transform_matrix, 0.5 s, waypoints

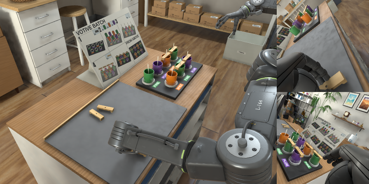R 520 -256 187, -3 44 -90, 59 73 34, 81, tips 13 -10 103, 18 89 104, 3 90 105, -11 90 102, -24 88 86. L 260 526 31, 0 0 -100, -64 77 0, 14, tips 12 -24 105, 20 -50 106, 6 -51 105, -8 -34 50, -18 -33 45. Base. Camera -129 807 662, 63 -46 -62, -59 -81 1
right matrix: -0.806 0.591 -0.031 0.520 0.519 0.732 0.440 -0.256 0.283 0.339 -0.897 0.187; gripper: 0.081; thumb: 0.013 -0.010 0.103; index: 0.018 0.089 0.104; middle: 0.003 0.090 0.105; ring: -0.011 0.090 0.102; little: -0.024 0.088 0.086
left matrix: -0.770 -0.639 -0.001 0.260 -0.639 0.770 -0.001 0.526 0.002 0.000 -1.000 0.031; gripper: 0.014; thumb: 0.012 -0.024 0.105; index: 0.020 -0.050 0.106; middle: 0.006 -0.051 0.105; ring: -0.008 -0.034 0.050; little: -0.018 -0.033 0.045
base: 0.000 0.000 0.000

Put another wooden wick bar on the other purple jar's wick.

right matrix: -0.806 0.591 -0.031 0.519 0.519 0.732 0.441 -0.256 0.283 0.339 -0.897 0.187
left matrix: -0.696 -0.718 -0.002 0.291 -0.718 0.696 0.001 0.493 0.001 0.002 -1.000 0.099; gripper: 0.000; thumb: 0.014 -0.035 0.102; index: 0.019 -0.044 0.104; middle: 0.005 -0.047 0.104; ring: -0.008 -0.035 0.048; little: -0.018 -0.034 0.043
